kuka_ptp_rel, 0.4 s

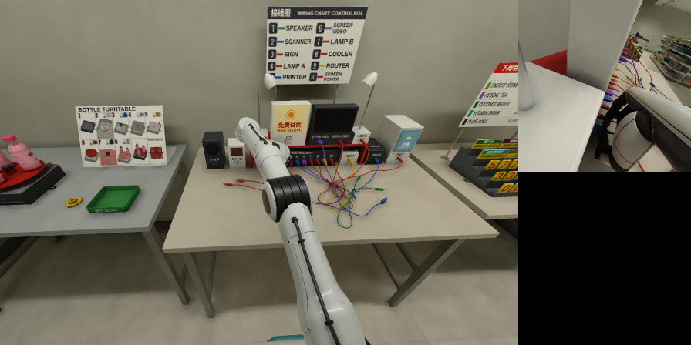R joints -13 57 40 -71 98 87, 859 18 35, 28 -3 -96, -6 -100 2, 2, tips 24 49 155, 27 81 158, 9 64 89, -14 61 79, -31 59 72. Torso joints 341. Base. Head -3 37. Camera 29 152 622, 80 -4 -60, -5 -100 0

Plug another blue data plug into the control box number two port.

PTP_REL {A1 0.06, A2 0.11, A3 -0.11, A4 0.02, A5 -0.04, A6 -0.03}
GRIP(0.0)
SET_thumb({thumb_x -0.5, thumb_y 5.3, thumb_z -3.5})
SET_index({index_x 0.3, index_y -4.9, index_z -3.7})
